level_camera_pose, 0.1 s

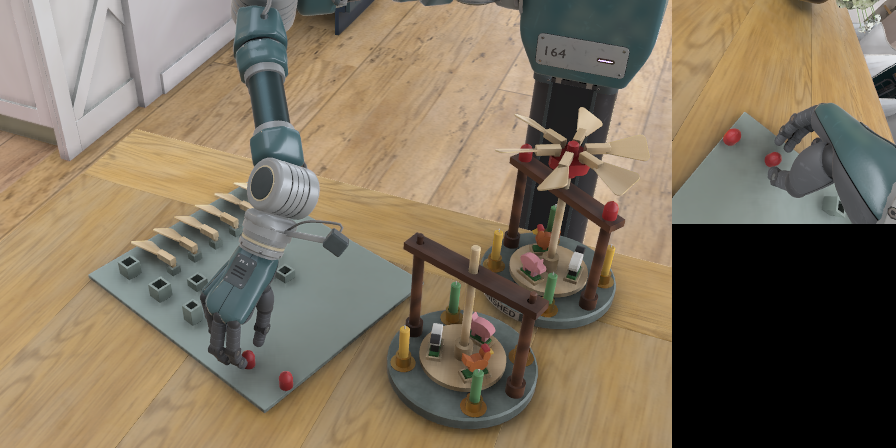R -119 830 788, 0 100 0, -61 0 -79, 27, tips 15 26 124, 24 68 125, 6 67 125, -10 40 66, -22 39 60. Base. Camera 869, 0 62 79, 100 0 0
R470707447500600500439500421027t500500500i500500500m500500500r500500500l500500500 B500500500

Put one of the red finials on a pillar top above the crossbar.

R470710447500600499439500421018t500505500i500497500m500495500l501500499
